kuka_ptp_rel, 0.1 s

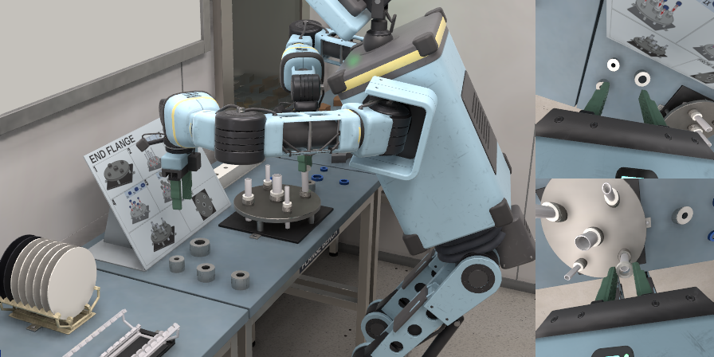R joints 125 28 -102 136 -91 79 -62, 303 -84 143, -1 0 -100, -17 -99 0, 28. L joints 127 48 -103 101 -85 83 -128, 518 258 165, 0 0 -100, -1 -100 0, 53. Torso joints 402. Base. Camera -121 1867 908, 24 -90 -37, -97 -26 -1

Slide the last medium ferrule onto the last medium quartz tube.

R: PTP_REL {A1 -0.24, A2 -0.05, A3 -0.22, A4 -0.05, A5 -0.38, A6 -0.08, A7 0.05}
R: GRIP(22.6)
